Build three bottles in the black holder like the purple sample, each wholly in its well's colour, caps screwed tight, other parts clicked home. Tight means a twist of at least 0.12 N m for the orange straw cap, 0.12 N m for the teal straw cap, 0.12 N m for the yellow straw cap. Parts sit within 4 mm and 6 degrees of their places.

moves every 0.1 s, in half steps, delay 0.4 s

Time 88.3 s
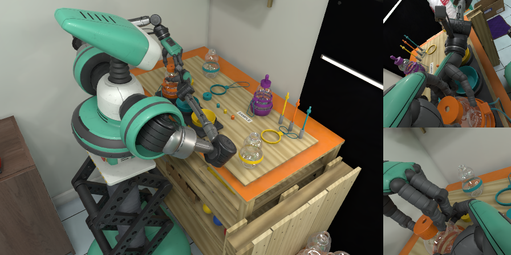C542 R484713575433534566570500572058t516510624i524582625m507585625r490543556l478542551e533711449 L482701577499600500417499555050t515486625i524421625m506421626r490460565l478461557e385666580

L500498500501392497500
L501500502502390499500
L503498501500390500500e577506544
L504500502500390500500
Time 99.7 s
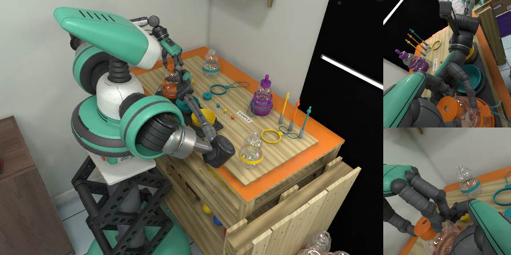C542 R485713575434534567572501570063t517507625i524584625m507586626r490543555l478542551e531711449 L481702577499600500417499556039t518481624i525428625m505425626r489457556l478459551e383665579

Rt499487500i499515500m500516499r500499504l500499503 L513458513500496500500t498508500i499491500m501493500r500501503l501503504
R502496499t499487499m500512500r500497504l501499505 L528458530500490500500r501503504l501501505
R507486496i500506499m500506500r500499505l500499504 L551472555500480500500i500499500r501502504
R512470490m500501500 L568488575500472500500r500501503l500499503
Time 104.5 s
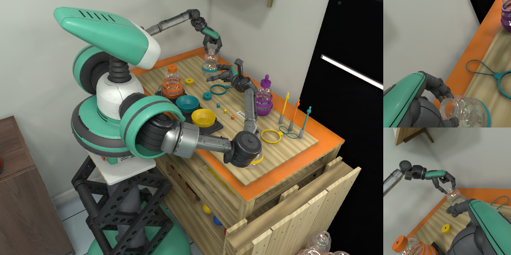C542 R531696554415534540543500590096t515487623i524605625m507606625r490541566l479539559e549689430 L531709633500600500400500491028t515476624i524433625m505432625r490460561l479461555e443669581

L492460476
L481456451r499499499l500499499e438486522
R499498498 L468460426e412492525
L459464405t503472491i498514495m499514494r500498499
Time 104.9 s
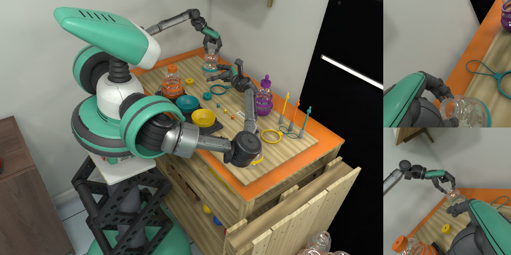C542 R531696554415534540543500590096t515487623i524605625m507606625r490541566l479539559e549689430 L531708633500600500400500491028t515476624i524433625m506432625r491460558l479460552e443668581

L457468395t503469490i498516495m499516494
L458470392t504466488i498517495m499517493
L461470392r499499500
L461470392
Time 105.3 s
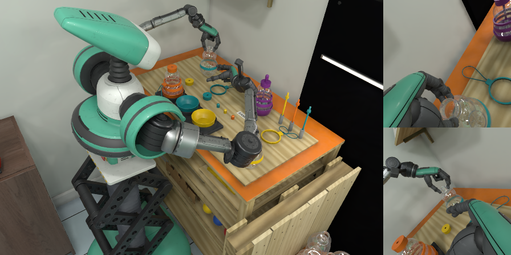C542 R531696554415534540543500590096t515487623i524605625m507606625r490541566l479539559e549689430 L527700622500600501400500491028t515476624i524433625m507432625r490459556l478459551e432666585

L459470393i497517494
L459472393e460482497
L459470393
L460470391
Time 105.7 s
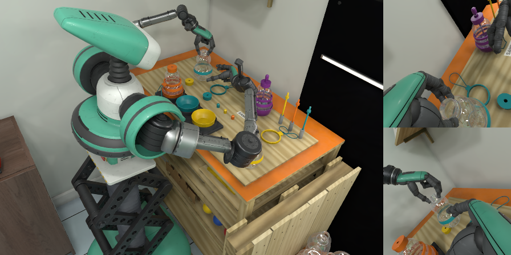C542 R531696554415534540543500590096t515487623i524605625m507606625r490541566l479539559e549689430 L519694600500600501400501490028t515476624i525434625m507432625r490457556l478458551e416666587

L460474391
L461478392
L463492400
L467514414
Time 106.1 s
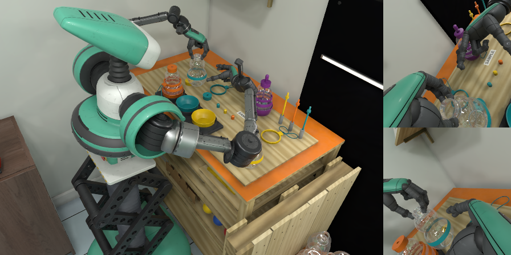C542 R531696554415534540543500590096t515487623i524605625m507606625r490541566l479539559e549689430 L511688579501600501400501490028t515476624i524434625m507433625r490457556l478458551e407663586

L476530439
L488536470
L498528489
Lt504473491i498513496m499514495
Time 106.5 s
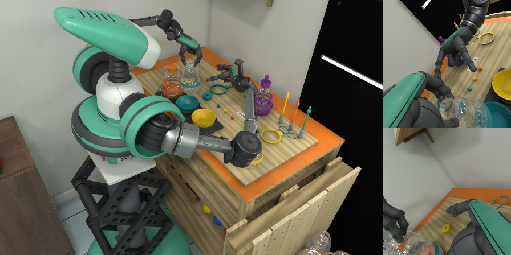C542 R531696554415534540543500590096t515487623i524605625m507606625r490541566l479539559e549689430 L503685558500600500400501491028t515476624i524434625m507433625r490457556l478458551e403662586

Lt504476493i498511497m499512496
hold
Li498512496
L500500500
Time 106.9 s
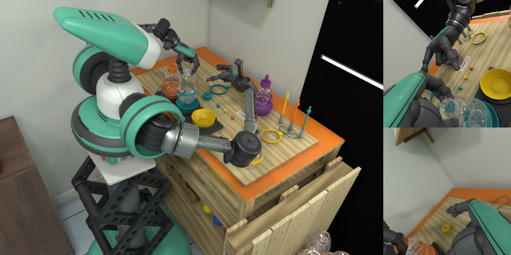C542 R531696554415534540543500590096t515487623i524605625m507606625r490541566l479539559e549689430 L501691552500600500400500491028t515476624i524434625m507433625r490457556l478458551e402663585

L500510500
L502524499
L501534497
L502540499t501475492m500512495
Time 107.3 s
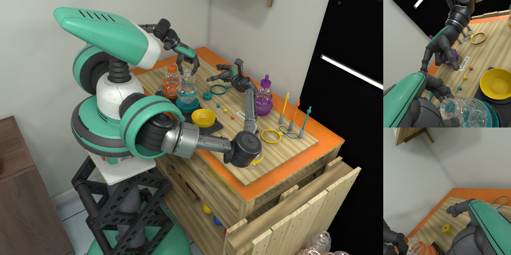C542 R531696554415534540543500590096t515487623i524605625m507606625r490541566l479539559e549689430 L501692552500600500400500491028t516476624i524433625m506433625r490457556l478458551e402663585

L500538500
L500534500
L500534500
L500536500
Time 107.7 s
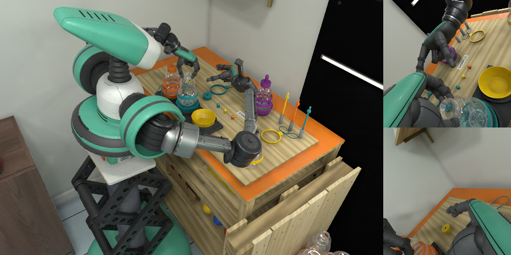C542 R531696554415534540543500590096t515487623i524605625m507606625r490541566l479539559e549689430 L501697552500600500400500491028t516476624i524433625m506433625r490457556l478458551e402664585

L500532500
L497534499501500502500t503472491i498513496m499513495
L497534502t504468489i498514496m499514495
Lt504465487i498516495m499516495
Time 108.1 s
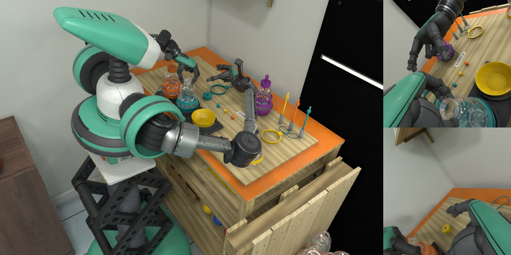C542 R531696554415534540543500590096t515487623i524605625m507606625r490541566l479539559e549689430 L501703552500600500400500491028t515476624i524433625m507433625r490457556l478458551e401667585

hold
Li498515495
hold
L498536504
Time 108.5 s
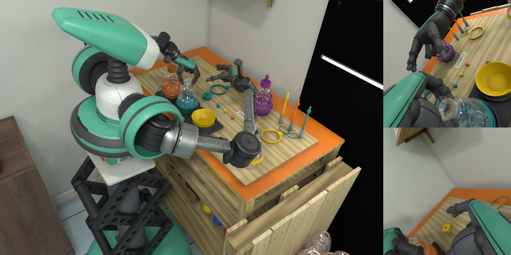C542 R531695554415534540543500590096t515487623i524605625m507606625r490541566l479539559e549689430 L502704551502600501400503491028t514477624i524434625m506433623r490457556l478458551e400667585

L498540504
L496542505
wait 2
L496544505e502502499
L496546505
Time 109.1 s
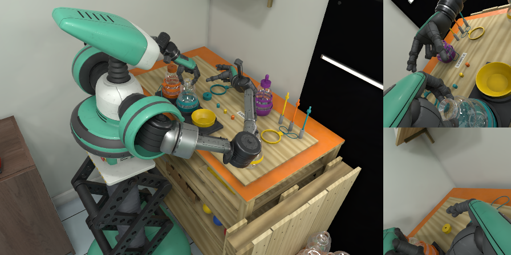C542 R531695554415534540543500590096t515487623i524605625m507606625r490541566l479539559e549689430 L502704551503600502400503491028t515477624i524435624m506433623r490457556l478458551e400667585

hold
hold
R516502492 L496530505t503473492i498511497m500511497
R527502476 L496518505t501490498i499504499m500504499
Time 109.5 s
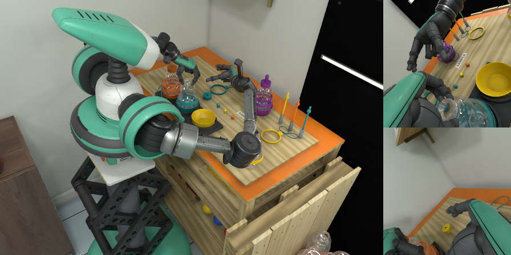C542 R531695554415534540543500590096t515487623i524605625m507606625r490541566l479539559e549689430 L502705551503600502400504491028t515477624i524435624m506433623r490457556l478458551e400667585

R541502453 L498514504t500501500i501500500m500501500
R549502439 Lt500501500i500499500m500499500
R554500428 Lt500501500i500499500m500498501
R551500428 Lt499502500i500498500m500498501
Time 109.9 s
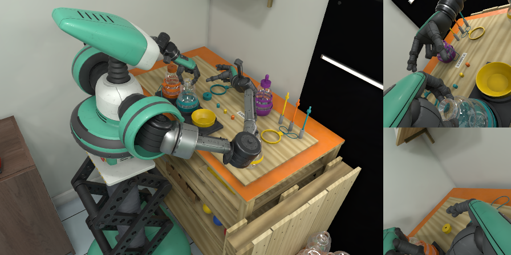C542 R531695553415534540543500590096t515487623i524605625m507606625r490541566l479539559e549689429 L502704551503600501400503491028t515477624i524435624m506433623r490457556l478458551e400667585

R547500435e498492452 Lt499505500i500493500m500493501r500501501l500501501
R541502446 L498508501t500507501i500489501m500488503r500500503l500501504
R532500461 L498494501t500506501i499488501m501487503r500501504l500501503
R521500473 L498472501t500504500l501501506
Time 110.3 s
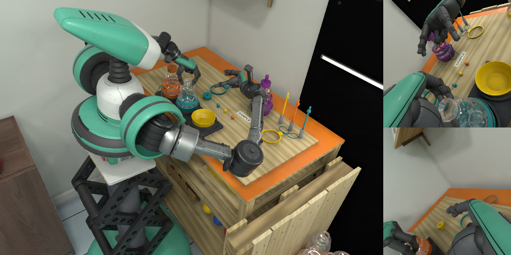C542 R541696541415534541543500590096t515487623i524605625m507606625r490541566l479539559e549690419 L502705552501600501400501491032t515480624i524433624m506432622r490457556l478458551e400667585

L501446502500494500500t501500500i500499500m500501500r501503504
L507432507500484500500t500498500i500502500m500504500r500502504l501501504
R500500500 L530446533500462500500t500498500
L556472559500442500500r500500502e566484508
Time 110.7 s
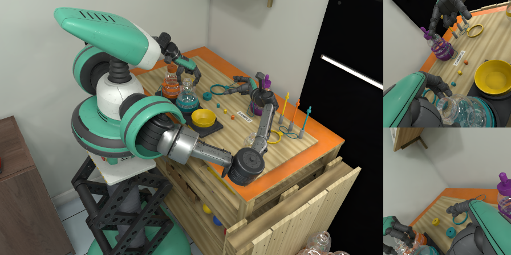C542 R549696531415534540543500590096t515487623i524605625m507606625r490541566l479539559e548689411 L501706552500600500400500491047t515485624i524424625m506422624r490458558l478460554e400667585

L571508576500430500500t500499500r500500502
R500502500 L573532579500428500500
L572550580500428500500
L572552580502428499500r500499501
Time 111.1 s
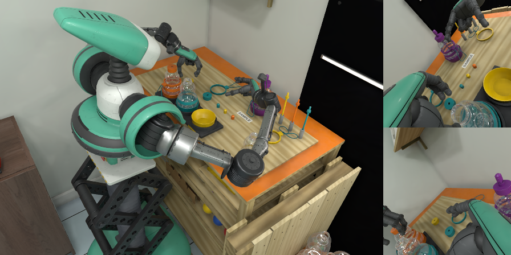C542 R550695528415534540543500590096t515487623i524605625m507606625r490541566l479539559e548689410 L503694554500600500402501478049t515486624i523421625m506421625r490460564l479461559e405664586

L573554579503428501500
L572556577503428501500e599512478
L570560574503428501500e601512469
L566566572503428498500e600518461
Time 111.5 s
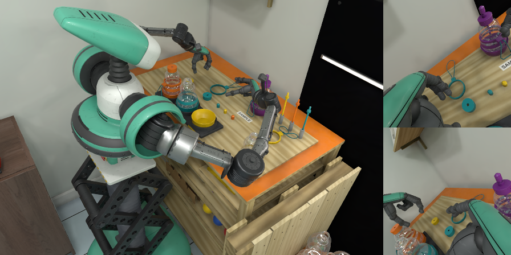C542 R550696528415534540543500590096t515487623i524605625m507606625r490541566l479539559e548689410 L518698570500600499424500435048t515485624i523421625m506421625r490460565l479461560e421664586

L557580564503428498500
L545592552503428501500
L531598535503436501500
L519588519503446501500
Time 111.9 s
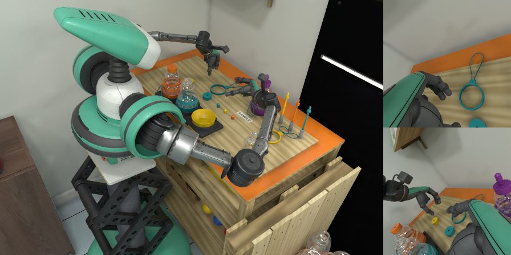C542 R550696528415534540543500590096t515487623i524605625m507606625r490541566l479539559e548689410 L530708584499600500459500409048t515485624i523421625m506421625r490460566l479461560e441667582

L508568509502468499500
L500546504502486499500
L497524502
hold
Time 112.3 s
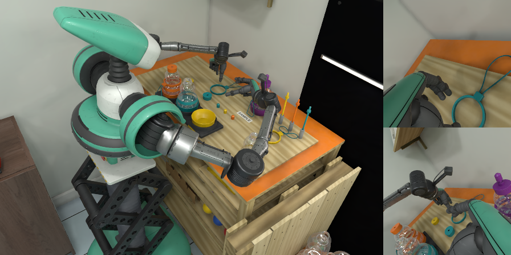C542 R550696528415534540543500590096t515487623i524605625m507606625r490541566l479539559e548689410 L542726596499600500512501401048t515485624i523421625m506421625r490460566l479461560e460674571

L500502500
hold
hold
Lt500501500i500499500
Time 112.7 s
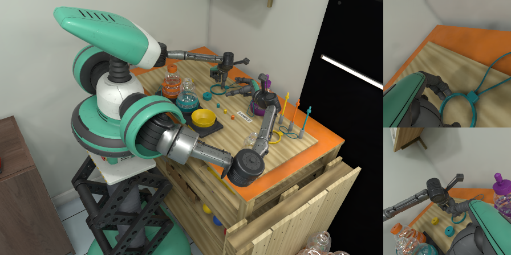C542 R550696528415534540543500590096t515487623i524605625m507606625r490541566l479539559e548688410 L543736598499600501527501404048t515485624i523421625m506421625r490460566l479461560e465679565

Lt500506501i500492501m500496501r500501505l500500501
Lt500516501i499482501m499487501r499500523l501502514
Lt500523500i498480500m498478501r497477548l499490538
Lt500520498i498483498m498478499r497444548l493458546
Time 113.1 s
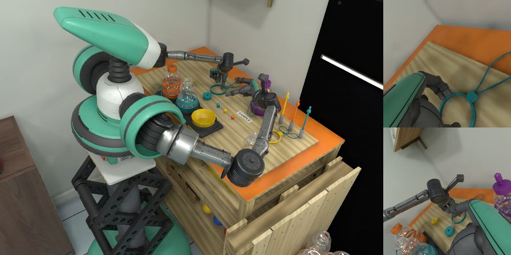C542 R550696528415534540543500590096t515487623i524605625m507606625r490541566l479539559e548689410 L543737598499600501527502404048t515485624i523421625m506421625r490460566l479461560e465679565

Lr499443528l492438526
Li499496499r500460505l495451503
Lr500481498l499475493
Ll500491496
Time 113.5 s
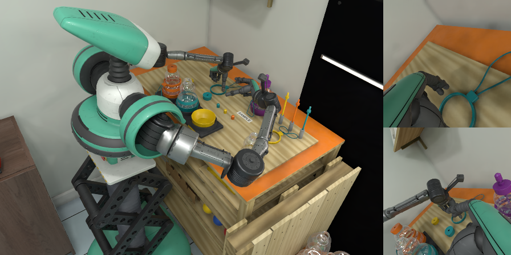C542 R550696528415534540543500590096t515487623i524605625m507606625r490541566l479539559e548689410 L543737598499600501527502404088t515505625i522400626m505403627r488449607l479458590e465679565

L500506500l500496498
L502520499l500498499
L501532497
L499534498
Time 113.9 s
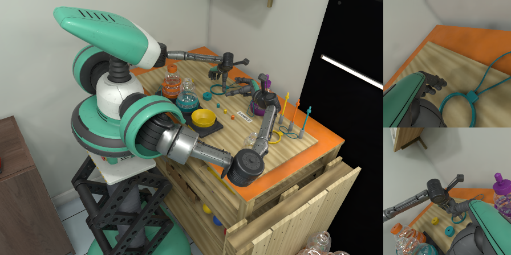C542 R550696528415534540543500590096t515487623i524605625m507606625r490541566l479539559e548689410 L543737598499600501527502404096t515512623i521395624m504394625r487395622l472398604e465679565

L498526501
L500520500
L501514497
hold
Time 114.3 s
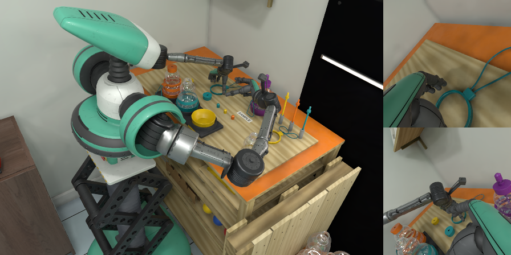C542 R550696528415534540543500590096t515487623i524605625m507606625r490541566l479539559e548689410 L543741598499600501527502404096t515512623i521394624m504394625r487393622l472396602e466680564

hold
hold
hold
Lm500501501
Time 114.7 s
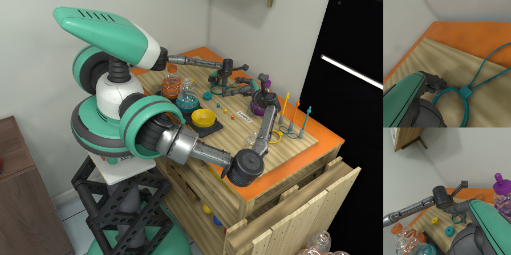C542 R550696528415534540543500590096t515487623i524605625m507606625r490541566l479539559e548688410 L543744598499600502527502404096t515512623i521394624m504393625r487393622l472396602e466682563

Lt501500500
Lm500502501
Lt500495501i500504501m500503501r500501500l500501500
Lt500489502i500511502m500508501r500507500l500505503
Lt500484502i500515501m500513501r500512500l501508504
Lt500487501r500511500
R501500502 L498508501t500493500i500503499m500513500r500504500l501507503
Lt500496501m500501500r500503500l500504502
Lt501482502i500509501m500503501l500502501
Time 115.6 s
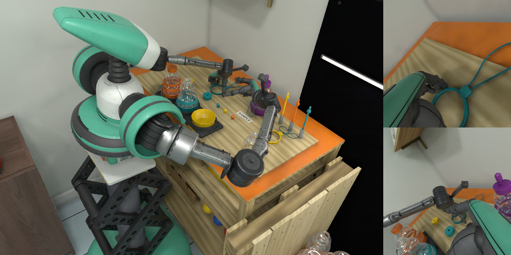C542 R550696528415534540543500590096t515487623i524605625m507606625r490541566l479539559e548689410 L543744597499600502527503404096t515509624i521400625m504393625r487396622l472397603e466682563

Lt502468500i500517501m500505501
L498508501500500500500t502460498i499520500m500509501
Li499520500
Lt503462496i499523499m500509500r500505500l500502501
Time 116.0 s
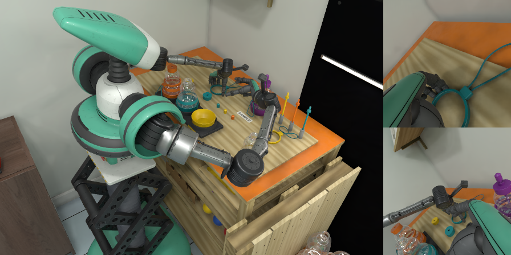C542 R550696528415534540543500590096t515487623i524605625m507606625r490541566l479539559e548689410 L543744598499600502527502404084t515504624i521407625m504401625r487406622l473406607e466682563

L498510501i499524499r501506500
hold
Lr501506500
L498504501
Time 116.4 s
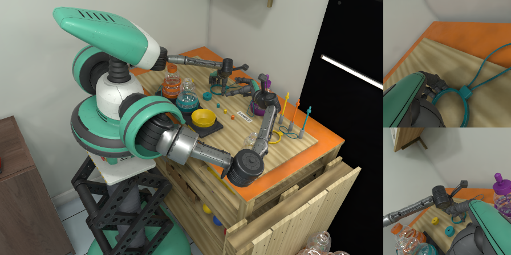C542 R550696528415534540543500590096t515487623i524605625m507606625r490541566l479539559e548689410 L543744597500600502526502404079t514500625i521407625m504403625r487407622l473407608e466682564

L498488501e499488506
L498464501e497476511
L500430500
L498408497500504500500
